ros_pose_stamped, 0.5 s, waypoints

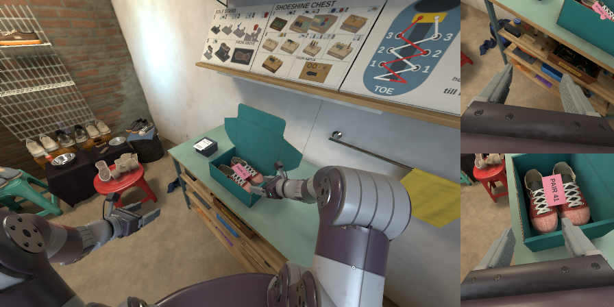R 436 -222 169, 70 39 -59, 50 -87 1, 77. L 393 235 173, 70 -40 -59, -49 -87 0, 77. Base. Camera 24 -15 709, 76 -14 -64, -18 -98 0
right_pose: {position: {x: 0.4360, y: -0.2218, z: 0.1695}, orientation: {x: -0.862, y: -0.231, z: -0.437, w: 0.112}}
right_gripper: {position: 0.0767}
left_pose: {position: {x: 0.3930, y: 0.2350, z: 0.1726}, orientation: {x: 0.862, y: -0.228, z: 0.437, w: 0.114}}
left_gripper: {position: 0.0770}
base: {forward: 0.0000, left: 0.0000, turn_left: 0.000}

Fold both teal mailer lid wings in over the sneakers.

right_pose: {position: {x: 0.3951, y: -0.2293, z: 0.1731}, orientation: {x: -0.860, y: -0.233, z: -0.438, w: 0.117}}
left_pose: {position: {x: 0.3937, y: 0.2352, z: 0.1723}, orientation: {x: 0.864, y: -0.227, z: 0.436, w: 0.113}}
base: {forward: -0.0001, left: -0.0003, turn_left: 0.001}
